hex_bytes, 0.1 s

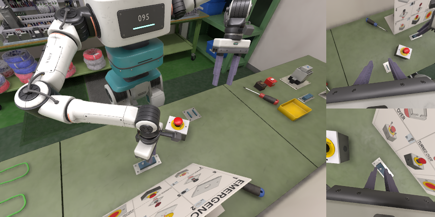R -32 574 234, 0 100 0, -34 0 -94, 25. L 263 387 486, -2 92 -38, -98 -10 -19, 58. Base. Camera 638, 2 76 65, 100 -3 0

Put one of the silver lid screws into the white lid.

8037FF837800800800CD28008008008008008008CE800800800
